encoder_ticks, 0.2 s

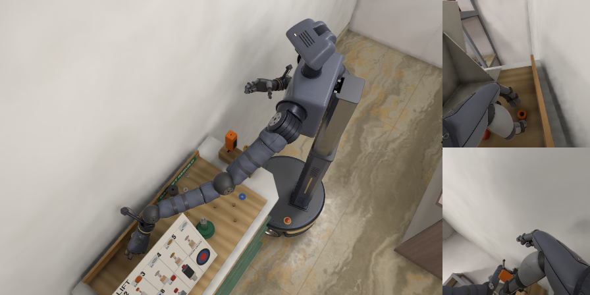R joints -42 12 -3 132 123 -48 -16, 265 -58 223, -5 96 28, 99 1 15, 96, tips 15 -12 123, 21 106 124, 4 106 125, -13 107 122, -28 104 102. L joints 36 43 25 40 -7 -55 66, 507 798 55, 37 5 -93, 14 -99 0, 35, tips 15 -22 124, 24 -72 125, 6 -72 125, -10 -40 66, -21 -39 60. Torso joints 770. Camera -21 972 1500, 22 -46 -86, -92 -40 -2
1568,2179,2018,3546,3446,1503,1863,96,15,-12,123,21,106,124,4,106,125,-13,107,122,-28,104,102,2460,2532,2334,2499,1968,1428,2799,35,15,-22,124,24,-72,125,6,-72,125,-10,-40,66,-21,-39,60,770

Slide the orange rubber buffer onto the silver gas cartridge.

1569,2179,2018,3545,3446,1504,1864,96,15,-12,123,21,106,124,4,106,125,-13,107,122,-28,104,102,2473,2532,2327,2465,1960,1452,2807,35,15,-22,124,24,-73,125,6,-72,125,-10,-40,67,-21,-40,60,770
